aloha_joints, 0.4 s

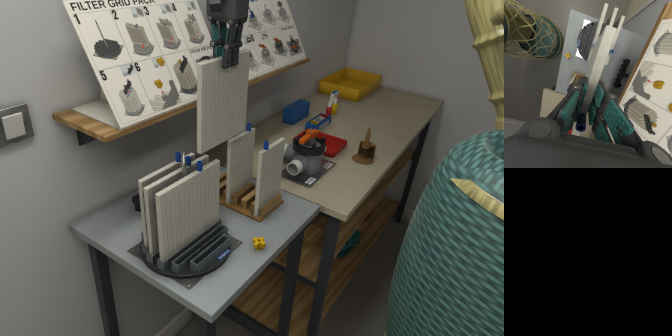R joints 151 0 50 78 -22 -82 122, 673 155 493, 1 1 -100, 96 30 1, 13. Torso joints 620. Camera -89 699 734, 66 -56 -49, -62 -78 6
[2.633, 0.007, 0.868, 1.365, -0.391, -1.436, 2.122, 0.12, 0.620]

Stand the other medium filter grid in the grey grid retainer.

[2.657, -0.111, 0.937, 1.369, -0.324, -1.398, 2.231, 0.00, 0.621]
